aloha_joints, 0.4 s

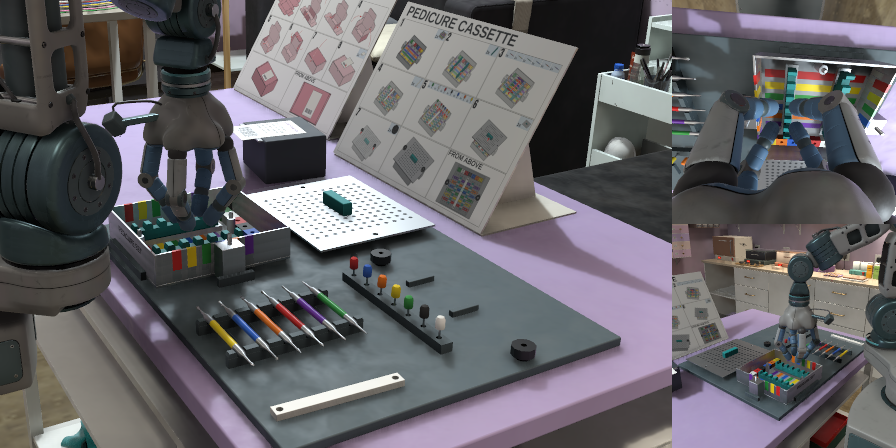R joints 41 -75 -8 134 0 53 -15, 397 34 88, 1 1 -100, 65 76 1, 26, tips 0 -23 156, 22 0 156, 0 23 156, -22 0 156. Torso joints 552. Base. Camera -19 -1006 544, 48 79 -39, 86 -51 2
[0.712, -1.311, -0.143, 2.340, 0.005, 0.931, -0.262, 0.16, 0.000, -0.023, 0.156, 0.022, 0.000, 0.156, 0.000, 0.023, 0.156, -0.022, 0.000, 0.156, 0.552, 0.000, 0.000, 0.000]

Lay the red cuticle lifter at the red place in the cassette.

[0.815, -1.269, -0.165, 2.298, -0.001, 1.005, -0.706, 0.00, 0.000, -0.009, 0.151, 0.002, 0.000, 0.147, 0.000, 0.002, 0.147, -0.002, 0.000, 0.147, 0.552, 0.000, 0.000, 0.000]
